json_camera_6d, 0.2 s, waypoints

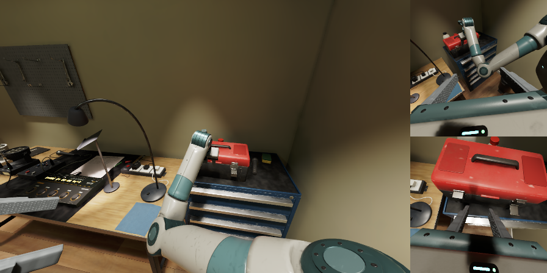R 16 153 771, 12 53 84, 98 8 -19, 57. L -282 161 248, 59 25 77, 73 26 -64, 128. Camera 1506, 0 -92 -40
{"right": {"position": [0.016, 0.153, 0.771], "rotation": [0.170, -0.845, 0.507, 0.979, 0.084, -0.188], "gripper": 0.057}, "left": {"position": [-0.282, 0.161, 0.248], "rotation": [0.359, -0.933, 0.034, 0.725, 0.256, -0.639], "gripper": 0.128}}

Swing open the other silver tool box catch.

{"right": {"position": [-0.035, 0.129, 0.777], "rotation": [0.166, -0.849, 0.501, 0.980, 0.084, -0.182], "gripper": 0.057}, "left": {"position": [-0.282, 0.161, 0.248], "rotation": [0.360, -0.932, 0.034, 0.725, 0.257, -0.639], "gripper": 0.128}}
